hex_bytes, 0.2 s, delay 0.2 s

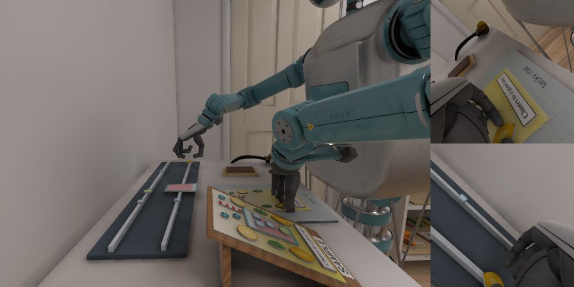R -96 203 825, 0 100 -1, -100 0 -3, 14, tips 17 26 106, 17 68 107, 6 43 74. L 148 230 480, 0 100 0, 3 0 -100, 10, tips 18 -29 107, 18 -64 108, 6 -44 63. Base. Camera 234, 0 17 99, 100 1 0

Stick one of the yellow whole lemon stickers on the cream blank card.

800800800800800800DA08008008008008008008008008007FC83F7C67C3809802DF58008008007FE7F17FE800807813800800800
